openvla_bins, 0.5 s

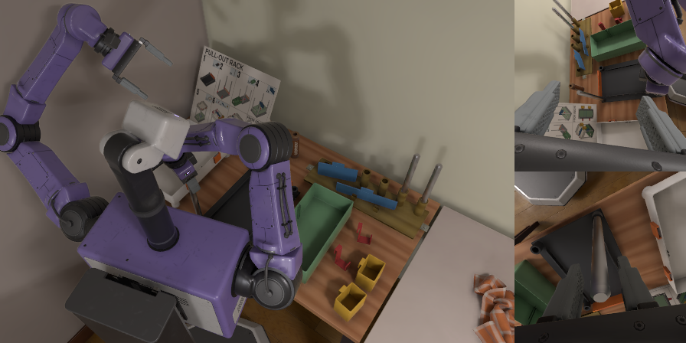R -199 34 1220, 18 54 82, -60 -60 53, 43. L -259 -236 1034, 73 53 44, -62 78 10, 94. Base. Camera 1186, -5 -63 -77

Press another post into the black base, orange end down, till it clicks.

169 96 94 122 106 105 117 128 128 128 128 128 128 255 128 128 128
